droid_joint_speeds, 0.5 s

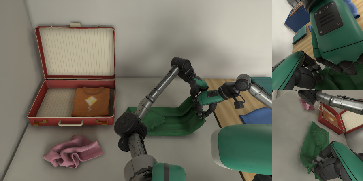R joints 99 24 -67 89 97 -75 -24, 533 53 110, 1 0 -100, 6 100 0, 0, tips 13 35 125, 22 50 126, 4 50 126, -13 47 121, -28 49 109. L joints 91 27 -48 75 84 -85 -29, 635 71 112, 0 -1 -100, -34 94 -1, 1, tips 15 -38 124, 21 -54 126, 3 -53 126, -13 -47 122, -28 -49 109. Torso joints 123. Base. Camera -128 254 769, 76 10 -65, 16 -99 4

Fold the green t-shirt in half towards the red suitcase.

[0.17, -0.25, -0.04, -0.17, 0.02, 0.00, 0.12, 1.00, 0.000, 0.000, 0.000, 0.000, 0.000, 0.000, 0.000, 0.000, 0.000, 0.000, 0.000, 0.000, 0.000, 0.000, 0.000, 0.07, 0.17, 0.05, 0.03, 0.14, -0.12, -0.06, 1.00, 0.000, 0.000, 0.000, 0.000, 0.000, 0.000, 0.000, 0.000, 0.000, 0.000, 0.000, 0.000, 0.000, 0.000, 0.000, 0.001, 0.000, 0.000, 0.000]
